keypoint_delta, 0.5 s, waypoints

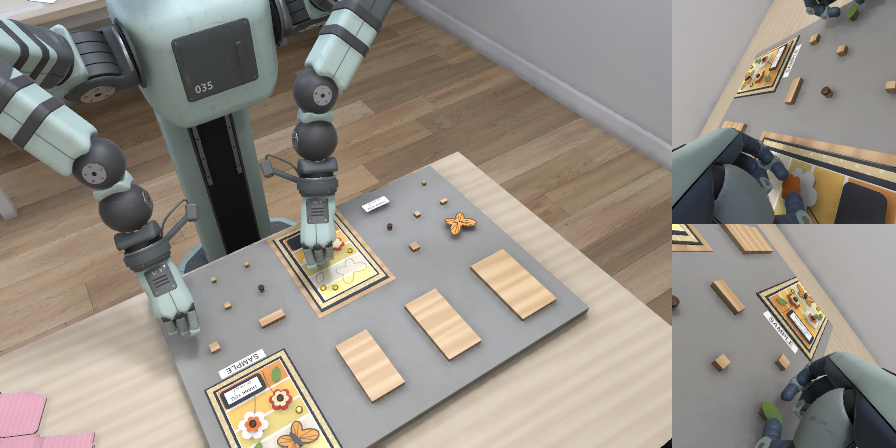R -260 686 449, 0 100 1, 50 1 -86, 11, tips 14 22 90, 14 56 92, 5 36 63, -8 34 56. L -69 685 566, 0 100 1, -2 -1 100, 8, tips 14 -24 90, 15 -52 91, 6 -37 57, -8 -35 51. Base. Camera 1516, -4 73 68, 100 5 0

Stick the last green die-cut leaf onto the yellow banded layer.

R500507501503501494497501504t500500500i501491500m500500499r500500500 L500510501500500494500500503t500500500i500502499m500500500r500501501 B500500500
